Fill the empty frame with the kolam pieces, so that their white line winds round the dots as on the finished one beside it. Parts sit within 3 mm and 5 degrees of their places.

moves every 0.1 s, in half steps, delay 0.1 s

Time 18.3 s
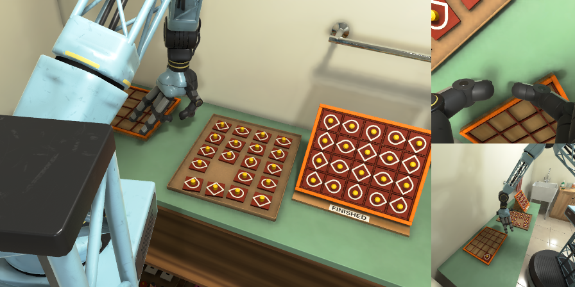C539 R482679490493600496413492452022t500476658i530615665m500522660r470624657e496515429

R624500465499504498500
R626500464i500505496
R626500464500504500500i500505496
R624500462i500505496
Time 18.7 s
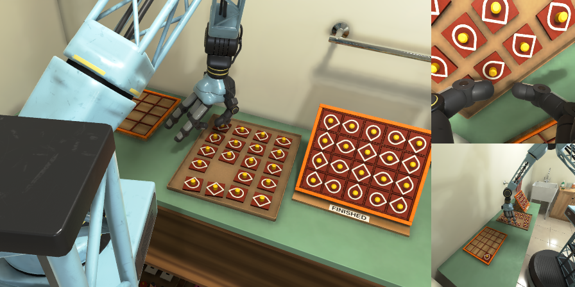C539 R509679483493600496412492454022t500476658i530620661m500522660r470624657e511516419

R617504466i500503497
R605506470499502498500
R583512475499504498500i500502498
R562514480
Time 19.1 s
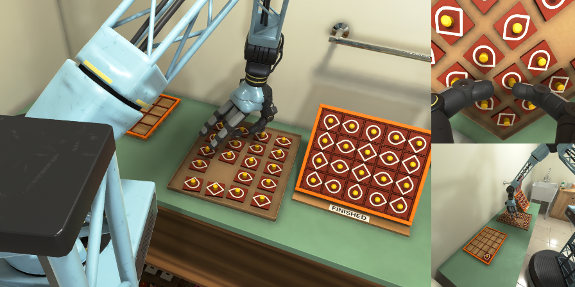C539 R534680476493600496411492455022t500476658i530624658m500521660r470624657e525519410

R538514489
R522510495
hold
hold
